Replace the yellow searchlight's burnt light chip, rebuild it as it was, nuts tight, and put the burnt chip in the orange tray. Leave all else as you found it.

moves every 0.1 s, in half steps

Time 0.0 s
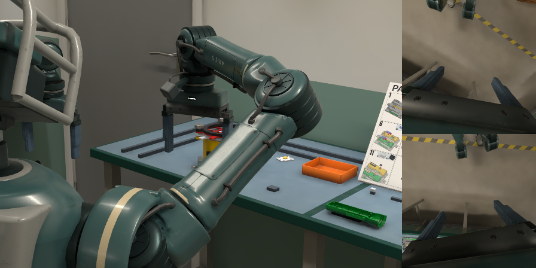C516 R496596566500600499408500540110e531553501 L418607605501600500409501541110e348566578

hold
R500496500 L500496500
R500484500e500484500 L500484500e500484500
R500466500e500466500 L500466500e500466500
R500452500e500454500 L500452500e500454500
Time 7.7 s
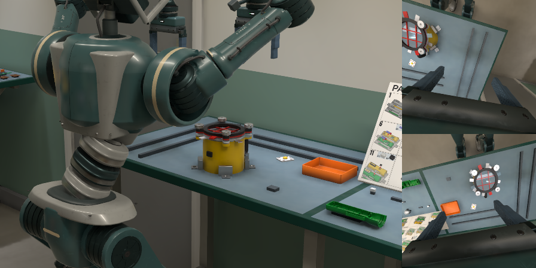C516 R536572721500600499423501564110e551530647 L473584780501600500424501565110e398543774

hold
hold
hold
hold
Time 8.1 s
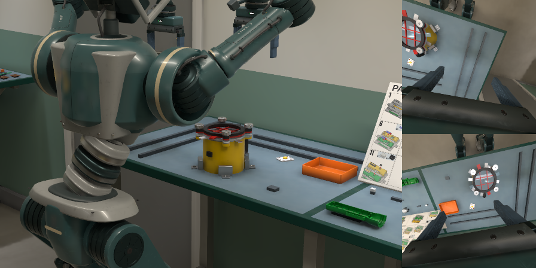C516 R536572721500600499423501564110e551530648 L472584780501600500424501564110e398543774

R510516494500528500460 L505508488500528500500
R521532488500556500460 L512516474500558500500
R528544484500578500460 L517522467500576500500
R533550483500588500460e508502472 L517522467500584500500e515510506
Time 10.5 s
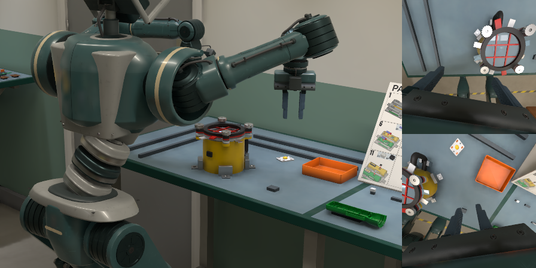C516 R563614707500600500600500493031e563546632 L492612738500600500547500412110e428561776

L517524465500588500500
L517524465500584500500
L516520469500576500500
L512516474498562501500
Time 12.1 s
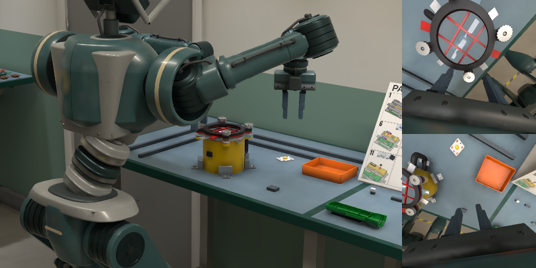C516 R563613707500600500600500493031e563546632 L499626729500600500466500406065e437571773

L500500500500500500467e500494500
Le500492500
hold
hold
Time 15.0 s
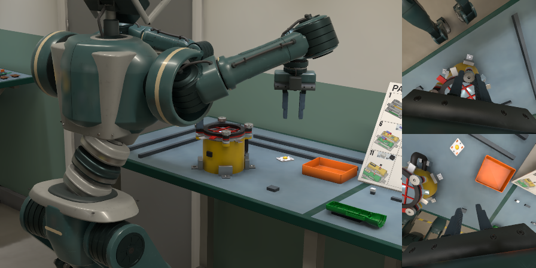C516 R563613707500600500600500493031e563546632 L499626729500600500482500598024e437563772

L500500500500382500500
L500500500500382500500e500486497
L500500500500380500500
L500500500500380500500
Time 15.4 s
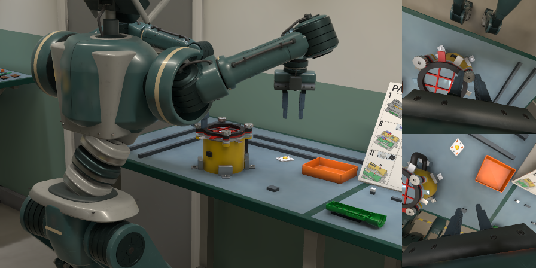C516 R563613707500600500600500493031e563546632 L499626729500600500414500551024e437561772

L500500500500380500500e499480496
L500500500502380499500
L500500500502380499500
L500500500500408500500
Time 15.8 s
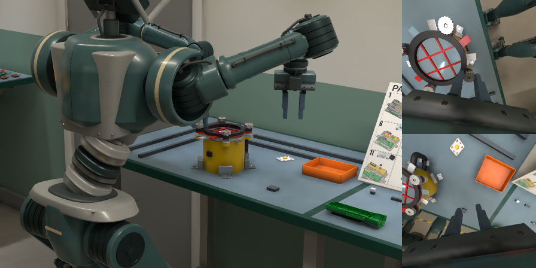C516 R563614707500600500600500493031e563546632 L499626729500600500406500467024e437557771

L500500500500454500500
hold
L500500500500498500500
hold
hold
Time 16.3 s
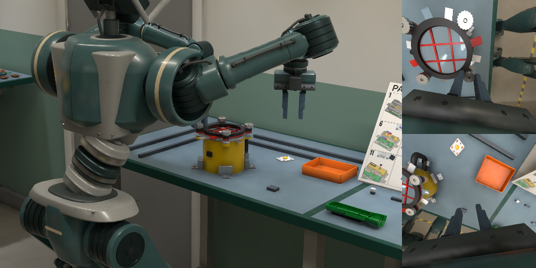C516 R563613707500600500600500493031e563546632 L499626729500600500414500448024e437557771

L500500500500550500510
L500500500500600500508e500508503
L500500500500622500500
L500500500500624500500
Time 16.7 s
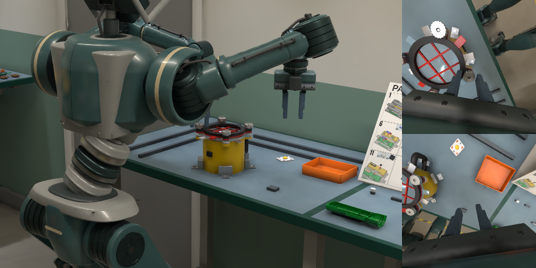C516 R563613707500600500600500493031e563546632 L499626729500600500400500503032e437558771

L500500500500624500500
L500500500500626503500e500512503
L500500500500624503500
L500500500500624500500
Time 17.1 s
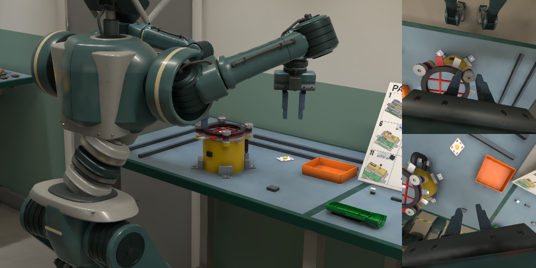C516 R563614707500600500600500493031e563546632 L499626729500600500439500580032e437562772

L500500500500624500500e500512503
L500500500500624500500
L500500500498624501500e500504500
L500500500498624501500
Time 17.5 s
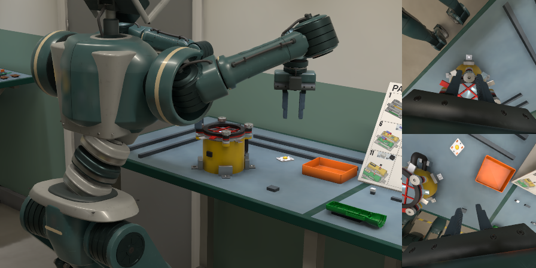C516 R563613707500600500600500493031e563546632 L499626729500600500513500599032e437564773

L501498502500626500500
L500500500500624500500
L500502500500624500500e503510500
L500500500500624500500
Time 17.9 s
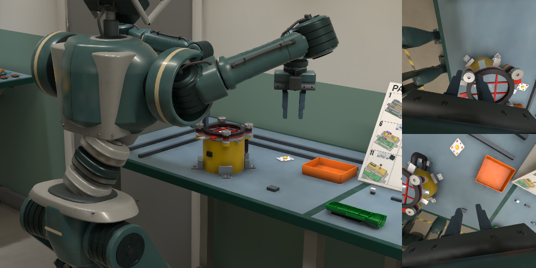C516 R563613707500600500600500493031e563546632 L499626729500600500591500541032e437567773

L500500500500624500500
L500500500500626500500e498504501
L500500500500624500500
L500500500500624500500
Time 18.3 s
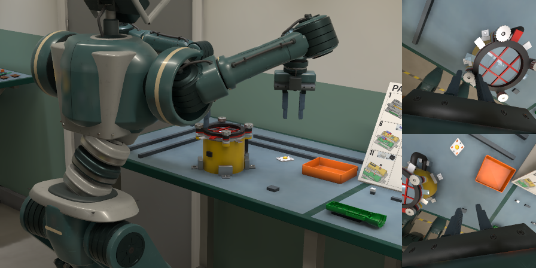C516 R563614707500600500600500493031e563546632 L499626729500600500589500454032e437568773

L500500500500624500500
L500500500500624500500e500502500
L500500500501622502500
L500500500501608502490
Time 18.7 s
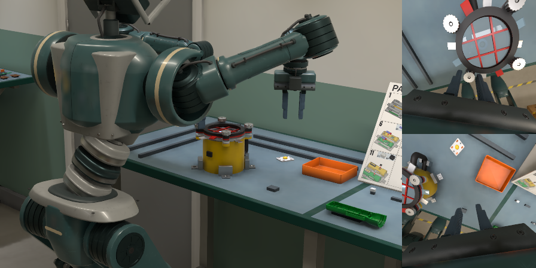C516 R562614707500600500600500493031e563546632 L499626729500600500520500402032e437569773

L500500500500524500500
L500500500499434498500
L500500500500386500500e502492499
L500500500500376500500
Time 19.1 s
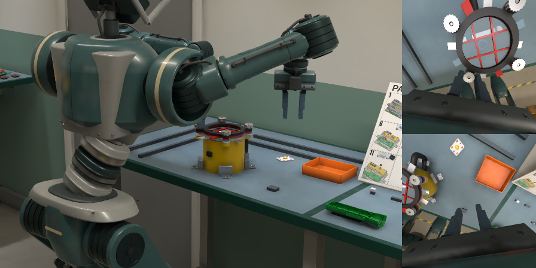C516 R563613707500600500600500493031e563546632 L499626729500600500532500405025e437570773

L500500500500376500500e497486500
L500500500502376499500
L500500500502376499500
L500500500500376500500
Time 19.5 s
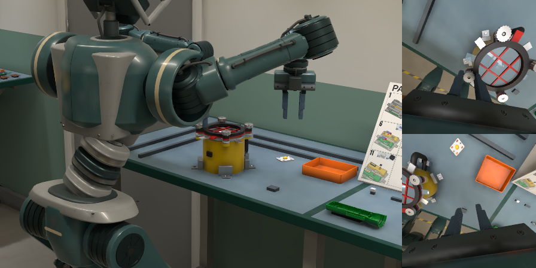C516 R563613707500600500600500493031e563547632 L499626729500600500597500476025e437568773

L500500500500374500500e500492500
L500500500500374500500
L500500500502376499500e497484500
L500500500502376499500
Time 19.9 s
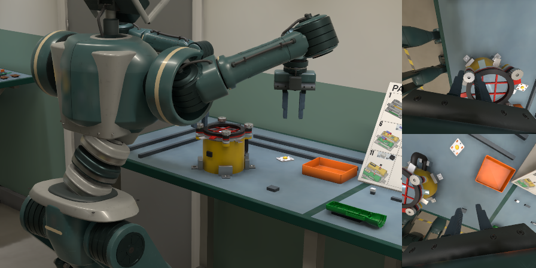C516 R563614707500600500600500493031e563546632 L499626729500600500579500561025e437566773

L500500500500376500500
L500500500500376500500e497486500
L500500500502376499500
L500500500502374499500
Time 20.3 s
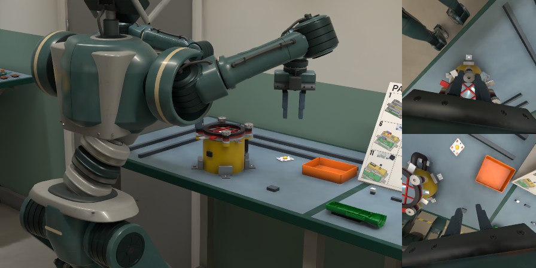C516 R563613707500600500600500493031e563546632 L499626729500600500502500600025e437563772

L500500500500374500500
L500500500500376500500e499486498
L500500500502376499500
L500500500502376499500
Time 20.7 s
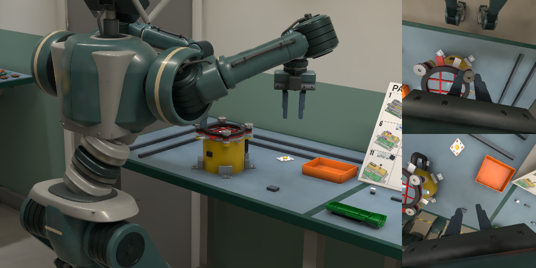C516 R563613707500600500600500493031e563546632 L499626729500600500431500572025e437561772

L500500500500376500500e500486497
L500500500500376500500
L498500501502376499500e499480496
L498500501502382499500
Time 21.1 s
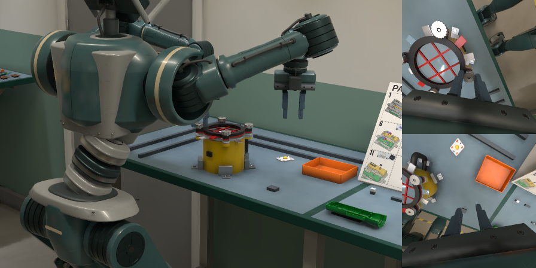C516 R563613707500600500600500493031e563546632 L499626729500600500400500490025e437558771

L498500501500426500500
L500500500500472500500
hold
hold
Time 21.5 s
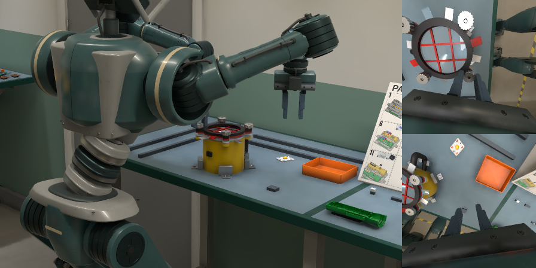C516 R563614707500600500600500493031e563546632 L499626729500600500415500448025e437557771

L500500500500550500507
L500500500500600500500e500512503
L500500500500624500500
L500498500498624501500
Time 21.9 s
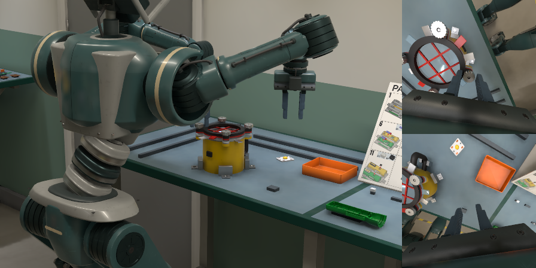C516 R562614707500600500600500493031e563546632 L499626729500600500400500491032e437559771

L500500500498624501500e500512503
L501500502500622500500
L500500500500624500500
L500500500498624501500
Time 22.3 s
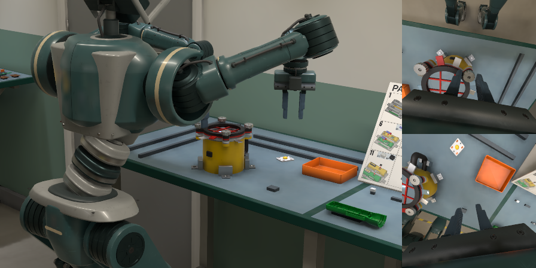C516 R563613707500600500600500493031e563546632 L499626729500600500439500579032e437562772

L500500500498624501500e501510502
L500500500500624500500
L500500500500626500500
L500502500500624500500e503512500
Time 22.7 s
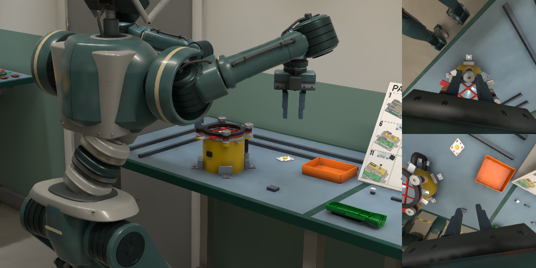C516 R563613707500600500600500493031e563546632 L499626729500600500513500599032e437565773

L500500500500624500500
L500500500500624500500
L500500500500624500500e500506500
L500500500500622500500
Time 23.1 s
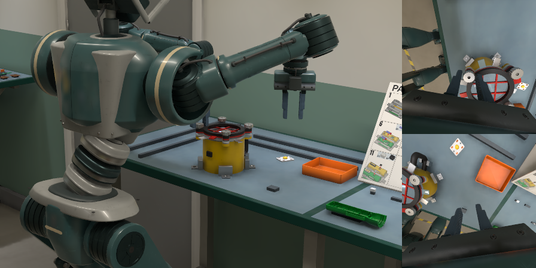C516 R562614707500600500600500493031e563546632 L499626729500600500591500541032e437567773

L500500500500624500500
L500500500500624500500
L500500500501624502500e504504499
L500500500501624502500
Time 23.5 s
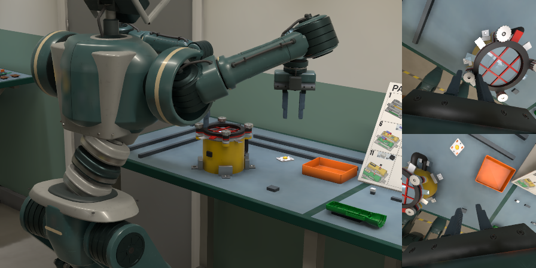C516 R563613707500600500600500493031e563546632 L499626729500600500589500455032e437569773

L502500499500624500500
L500500500498622501500e500508500
R500500500 L500500500498624501500
L500500500500610500490
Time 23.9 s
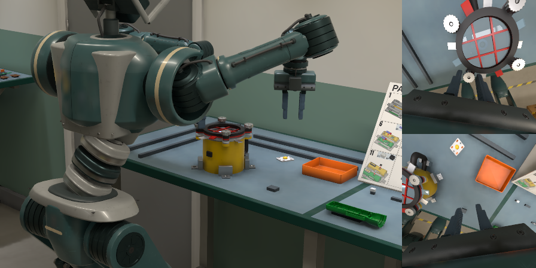C516 R562614707500600500600500493031e563546632 L499626729500600500531500405032e437570773

L500500500500526500500e502496499
L500500500500434500500
L500500500500386500500
L500500500502376499500e502494499
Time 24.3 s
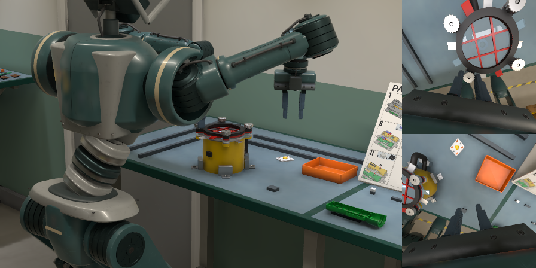C516 R563613707500600500600500493031e563546632 L499626729500600500542500409025e437570773

L500500500502376499500
L500500500502376499500e497486500
L500500500500376500500
L500500500500376500500
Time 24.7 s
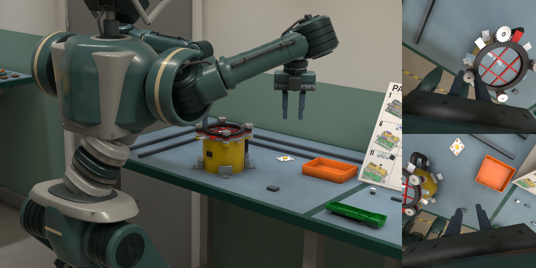C516 R562614707500600500600500493031e563547632 L499626729500600500597500476025e437568773

L500500500500374500500e502492499
L500500500502376499500
L500500500502376499500
L502500499500376497500e499488498
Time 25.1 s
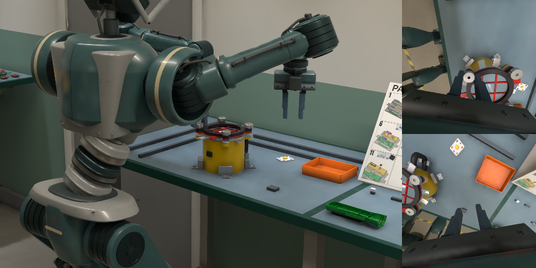C516 R563613707500600500600500493031e563546632 L499626729500600500579500561025e437566773

L502500499499374498500
L500500500500376500500
L500500500500376500500e500484497
L501500502502376499500
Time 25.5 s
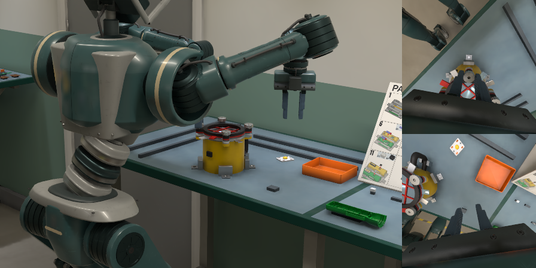C516 R563613707500600500600500493031e563546632 L499626729500600500502500600025e437564772

L501500502502376499500
L501500502500376500500
L501500502500374500500e500486497
L501500502502376499500
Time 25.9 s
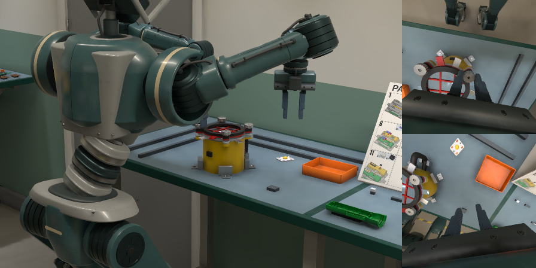C516 R563613707500600500600500493031e563546632 L499625729500600500431500572025e437561772

L501500502502376499500
L500500500502376499500e499480496
L500500500502374499500
L500500500500384500500
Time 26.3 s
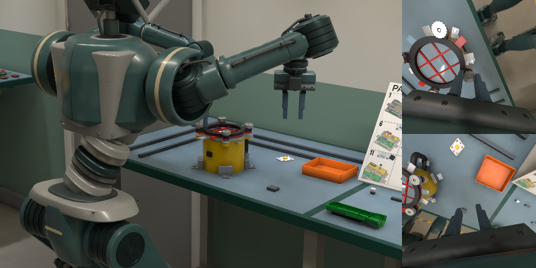C516 R562614707500600500600500493031e563546632 L499625729500600500400500490025e437558771

L498500501500426500500
L498500501500472500500
hold
hold
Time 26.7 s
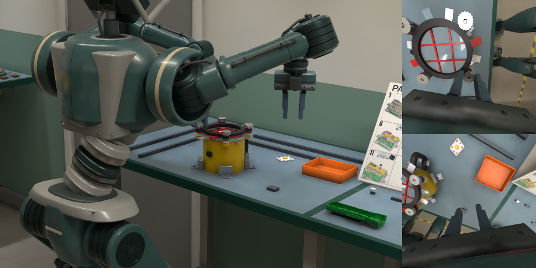C516 R563614707500600500600500493031e563546632 L499625729500600500414500448025e437557771

L500500500500550500507
L500500500500600500500e500508503
L500500500500622500500
L500500500500624500500
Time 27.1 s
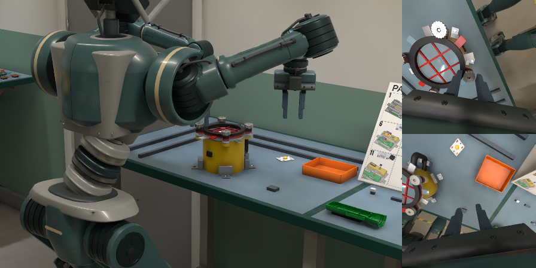C516 R563613707500600500600500493031e563546632 L499625729500600500400500491032e437559771

L500500500500624500500
L500500500498624501500e500512503
L500500500498624501500
L500500500500624500500
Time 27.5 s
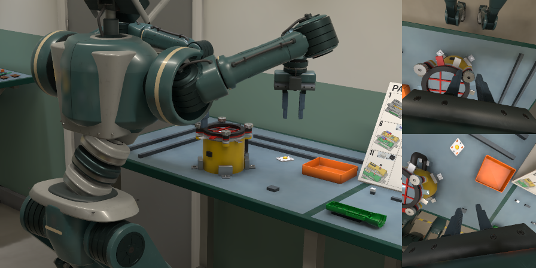C516 R563613707500600500600500493031e563546632 L499625729500600500440500580032e437562772

L500500500500624500500e503512500
L500500500500624500500
L502500499500624500500
L500500500500624500500e500504500
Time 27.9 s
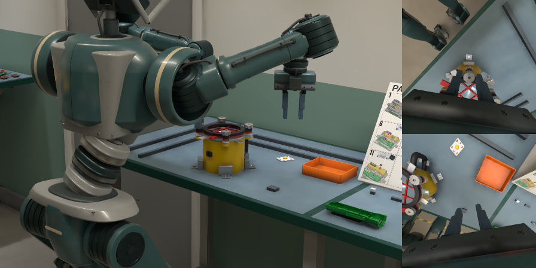C516 R563614707500600500600500493031e563546632 L499625729500600500514500599032e437565773

L500500500501624502500
L500500500501624502500
L500500500500624500500
L501500502500624500500e497506503
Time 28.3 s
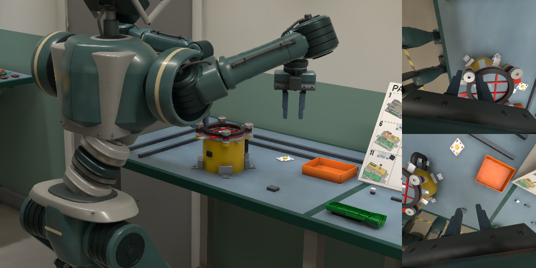C516 R563613707500600500600500493031e563546632 L499625729500600500591500541032e437567773

L500500500498624501500
L500500500498624501500
L500500500500624500500
L500500500500624500500e498502501
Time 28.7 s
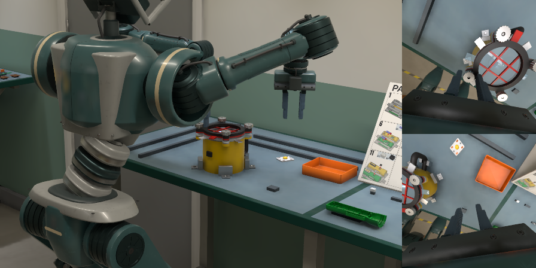C516 R563613707500600500600500493031e563547632 L499625730500600500589500454032e437569773

L499500498500624500500
L500500500500626500500
L500500500500624500500
L501500502500608500490e500502500
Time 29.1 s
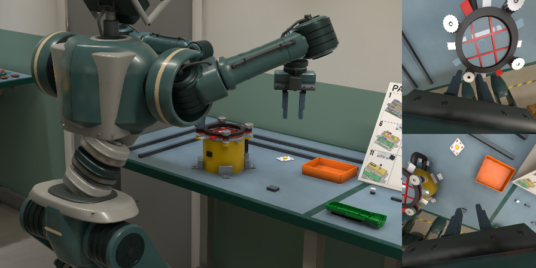C516 R563613707500600500600500493031e563547632 L499625729500600500519500402032e437570773

L500500500500524500500
L500500500500434500500
L500500500500386500500
L500500500500376500500e502490499
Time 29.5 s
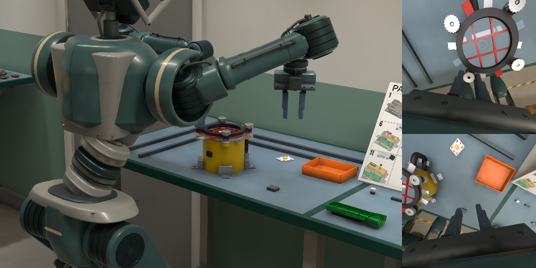C516 R563613707500600500600500493031e563547632 L499625729500600500542500409025e437570773

L500500500500376500500
L500500500502376499500
L500500500502376499500e503492497
L500500500500376500500
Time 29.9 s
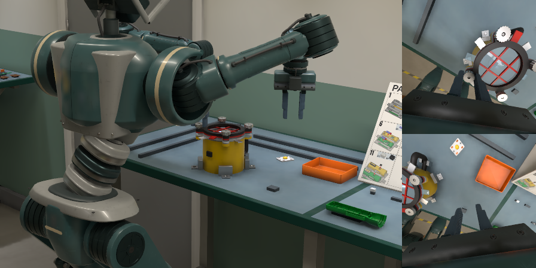C516 R563614707500600500600500493031e563546632 L499625730500600500594500465025e437568773

L500500500500376500500e499486498
L500500500500376500500
L502500499500376500500
L502500499500376500500
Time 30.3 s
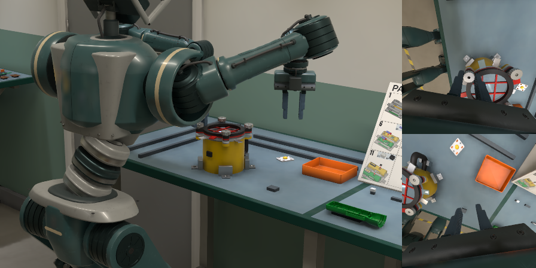C516 R563614707500600500600500493031e563546632 L499625729500600500579500561025e437566773

L502500499502376499500e497484500
L500500500502376499500
L500500500502376499500
L500500500499376498500
